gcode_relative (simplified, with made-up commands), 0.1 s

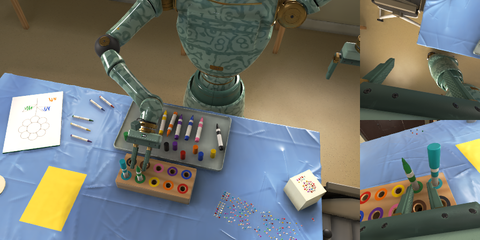R 717 -179 79, 86 -1 -52, -1 -100 0, 30. L 363 440 304, 0 0 -100, 0 -100 0, 110. Base. Camera 1195 73 1046, -58 -13 -80, -23 97 1

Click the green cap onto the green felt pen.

T1 G91 G1 X-15.3 Y-10.2 Z2.6 A0.1 B2.5 C0.0 S30.4
